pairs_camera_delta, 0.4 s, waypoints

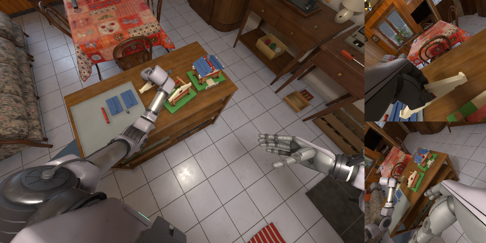R 270 89 405, -94 15 30, 18 -52 83, 96, tips 15 -12 123, 26 105 124, 5 106 125, -16 106 122, -40 102 103. L -189 -258 826, -10 26 96, 62 77 -14, 8, tips 15 -36 124, 21 -59 125, 5 -59 125, -12 -42 56, -28 -39 51. Base. Head 30 69. Camera 838, 0 -36 -93

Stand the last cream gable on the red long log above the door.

R: position x=+0 y=+0 z=+0 thumb thumb_x=+0 thumb_y=+0 thumb_z=+0 ring ring_x=+0 ring_y=+0 ring_z=+0 | L: position x=+103 y=-20 z=-4 rotation rx=-0.5 ry=+0.1 rz=-1.7 grip=-8 thumb thumb_x=+4 thumb_y=-27 thumb_z=-11 index index_x=-1 index_y=+14 index_z=-5 middle middle_x=+0 middle_y=+12 middle_z=-5 ring ring_x=+0 ring_y=+1 ring_z=+1 little little_x=+0 little_y=+0 little_z=+0 | base forward=+0 left=+0 turn_left=+0.0
